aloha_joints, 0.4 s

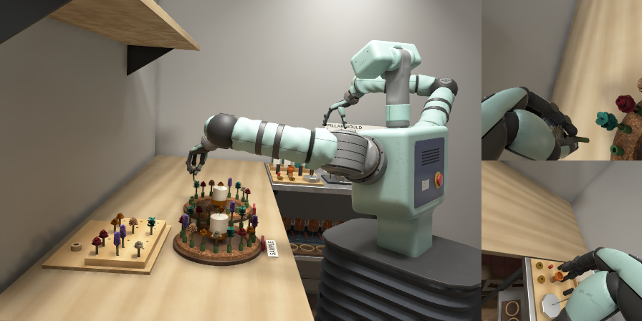R joints 16 130 5 110 131 -63 46, 456 -364 310, 0 0 -100, 100 0 0, 81, tips 13 -10 103, 18 89 104, 3 90 105. L joints 92 57 -79 87 79 -81 83, 652 223 136, 6 18 -98, -100 -6 -7, 0, tips 13 -32 104, 20 -44 105, 5 -46 105. Torso joints 225. Base. Camera -383 1085 454, 67 -71 -20, -72 -69 7
[1.607, 0.998, -1.376, 1.520, 1.373, -1.418, 1.446, 0.00, 0.013, -0.032, 0.104, 0.020, -0.044, 0.105, 0.005, -0.046, 0.105, 0.274, 2.264, 0.087, 1.926, 2.284, -1.094, 0.810, 1.00, 0.013, -0.010, 0.103, 0.018, 0.089, 0.104, 0.003, 0.090, 0.105, 0.225, 0.000, 0.000, 0.000]

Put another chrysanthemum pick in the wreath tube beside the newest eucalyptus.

[1.585, 0.998, -1.380, 1.523, 1.346, -1.400, 1.452, 0.01, 0.013, -0.032, 0.104, 0.020, -0.044, 0.104, 0.005, -0.046, 0.105, 0.273, 2.264, 0.087, 1.926, 2.284, -1.094, 0.810, 1.00, 0.013, -0.010, 0.103, 0.018, 0.089, 0.104, 0.003, 0.090, 0.105, 0.225, 0.000, 0.000, 0.000]
